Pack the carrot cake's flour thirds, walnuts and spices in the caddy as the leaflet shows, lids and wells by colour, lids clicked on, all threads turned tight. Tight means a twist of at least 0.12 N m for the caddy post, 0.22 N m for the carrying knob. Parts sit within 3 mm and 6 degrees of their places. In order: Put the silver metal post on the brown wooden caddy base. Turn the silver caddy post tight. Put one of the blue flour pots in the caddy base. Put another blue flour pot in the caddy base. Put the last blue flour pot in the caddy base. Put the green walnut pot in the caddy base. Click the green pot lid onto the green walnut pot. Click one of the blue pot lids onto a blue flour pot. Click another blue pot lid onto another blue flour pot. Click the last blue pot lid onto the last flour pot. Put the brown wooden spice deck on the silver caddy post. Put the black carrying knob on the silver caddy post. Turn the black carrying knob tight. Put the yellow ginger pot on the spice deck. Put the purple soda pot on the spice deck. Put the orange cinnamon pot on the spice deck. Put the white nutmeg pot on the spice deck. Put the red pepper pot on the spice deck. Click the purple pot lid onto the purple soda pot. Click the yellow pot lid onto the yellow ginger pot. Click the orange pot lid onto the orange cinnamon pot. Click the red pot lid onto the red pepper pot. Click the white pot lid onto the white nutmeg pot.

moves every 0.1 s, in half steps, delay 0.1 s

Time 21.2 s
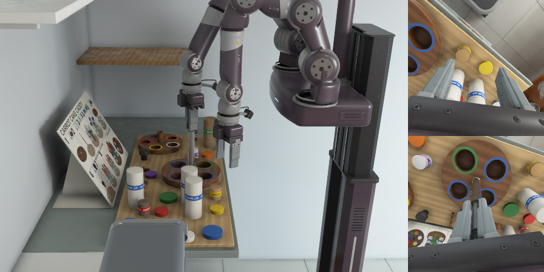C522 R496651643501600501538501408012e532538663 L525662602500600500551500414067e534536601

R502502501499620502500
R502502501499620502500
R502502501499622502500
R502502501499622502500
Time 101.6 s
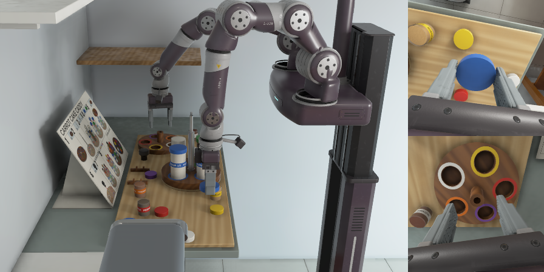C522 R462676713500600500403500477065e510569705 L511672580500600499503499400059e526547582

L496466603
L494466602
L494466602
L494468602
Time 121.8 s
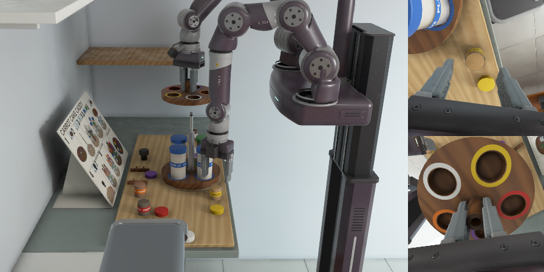C522 R493619649500600501408499539024e544521672 L517679606500600500588500453070e527552604

R505522489
hold
R502500501
hold
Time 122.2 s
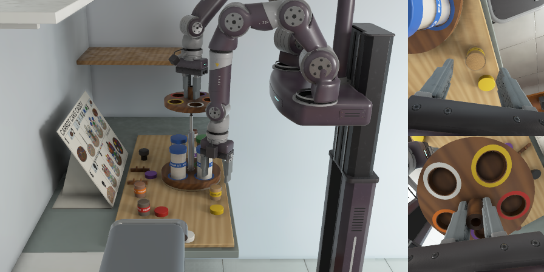C522 R496623643500600500411500546024e543522669 L517679606500600500588500453070e527552604

hold
hold
L502500501
R502498504 L501500503
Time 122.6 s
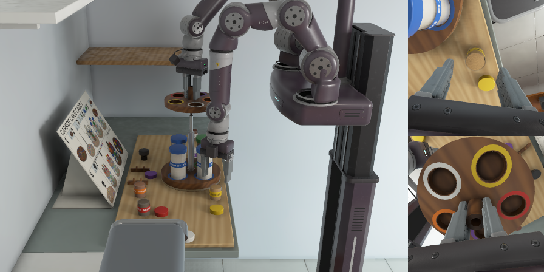C522 R496623643500600500411500545024e543522669 L517679606500600500588500453070e528552604

hold
hold
hold
R503504499500496500500
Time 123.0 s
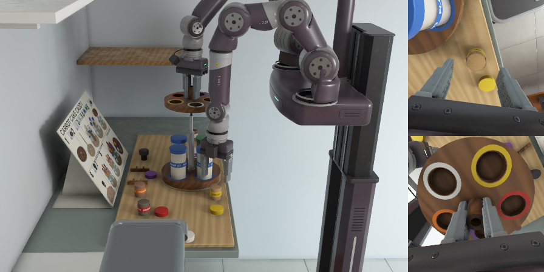C522 R496623643500600500411500546024e543522669 L517679606500600500588500453070e527552605

R502516501500490500500
R502526501500486500500
R502532501499486502500
R500528500499492502500
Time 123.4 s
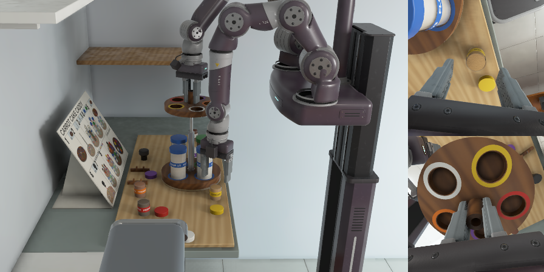C522 R496628643500600500408500538024e542524669 L517679606500600500588500453070e527552605

R502520501
R503510502
hold
hold
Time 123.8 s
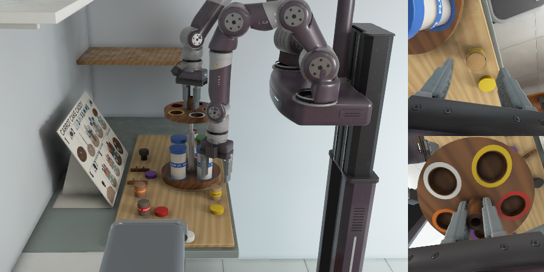C522 R496632643500600500407500536024e540527668 L517679606500600500588500453070e527552605

hold
R503498499500498500500
R502500501500496500500
R502506501
R502510501
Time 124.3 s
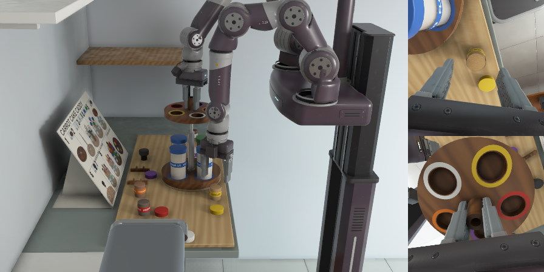C522 R496632643500600500406500535024e540527668 L517679606500600500588500453070e527552605

hold
hold
hold
R503508499
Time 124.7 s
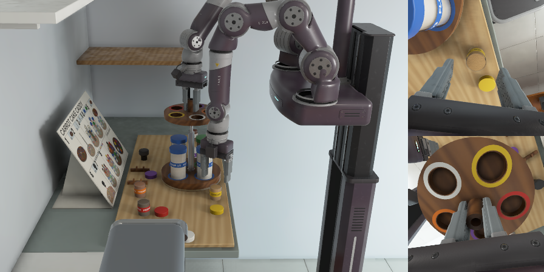C522 R496634643500600500406500535024e539528667 L517679606500600500588500453070e527552605

R503522499
R502536501
R502544501
R502542501
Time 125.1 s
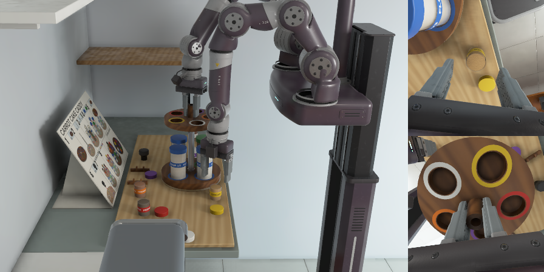C522 R496639643500600500406500535024e537530666 L517679606500600500588500453070e527552605

R502534501
R502524501
R503516499
R503506499
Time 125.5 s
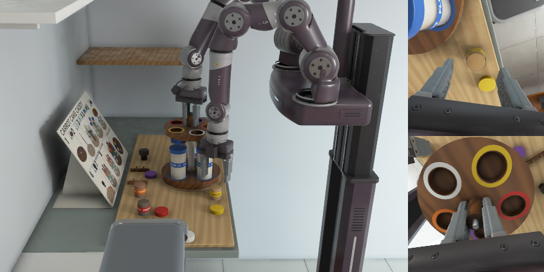C522 R495648643500600500406500535024e534535664 L517679606500600500588500453070e527552605

hold
hold
R502502501500500500530
hold
hold
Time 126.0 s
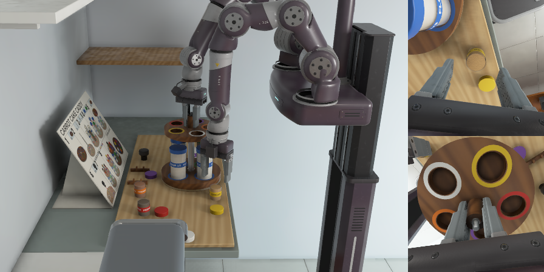C522 R495648643500600500406500535035e533536664 L517679606500600500588500453070e527552605

hold
R503494502
R503482502
R502464501
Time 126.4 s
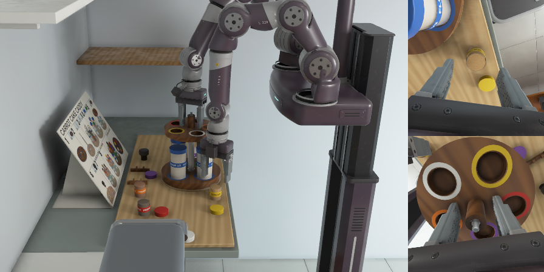C522 R495648643500600500406500535054e533536664 L517679606500600500588500453070e527552605

R499434502500498500500
R496414507500490500500
R481428518500470500500
R463460533501450498500
